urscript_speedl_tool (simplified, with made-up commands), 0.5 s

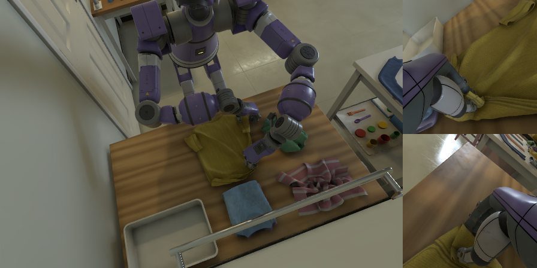R 105 856 559, -4 100 -2, 95 4 32, 35, tips 15 22 124, 21 72 125, 4 72 125, -13 73 122. L 101 844 350, -5 100 -2, 91 5 41, 0, tips 13 -43 124, 22 -51 126, 2 -49 126, -12 -43 119. Base. Camera 872, -10 86 50, 99 11 0

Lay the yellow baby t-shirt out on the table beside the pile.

right: speedl(in_tool([-0.001, -0.003, 0.003, 0.00, 0.00, 0.00]), a=5)
right: rq_move(255)
right: set_thumb([0.004, 0.047, -0.013])
right: set_index([-0.002, -0.025, -0.006])
right: set_middle([0.000, -0.016, -0.004])
right: set_ring([0.000, -0.017, 0.000])
left: speedl(in_tool([0.000, 0.000, 0.000, 0.00, 0.00, 0.00]), a=5)
left: rq_move(255)
left: set_thumb([0.000, 0.000, 0.000])
left: set_index([0.000, 0.000, 0.000])
left: set_middle([0.000, 0.000, 0.000])
left: set_ring([0.000, 0.000, 0.000])
set_base([0.000, 0.000, 0.000])
